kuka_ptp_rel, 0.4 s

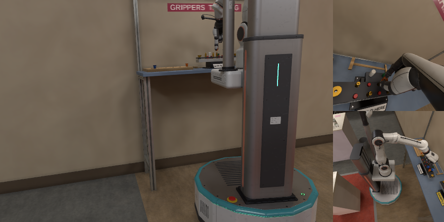R joints -9 -7 123 -45 37 44, 583 35 999, 5 -2 -100, 94 -33 5, 0, tips 34 52 178, 30 86 181, 8 57 91, -14 54 84, -30 53 77. Torso joints 455. Base. Camera -1214 513 934, 98 -4 -21, -5 -100 -5

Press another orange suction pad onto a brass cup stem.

PTP_REL {A1 -0.38, A2 0.44, A3 -0.04, A4 -1.36, A5 0.42, A6 0.82}
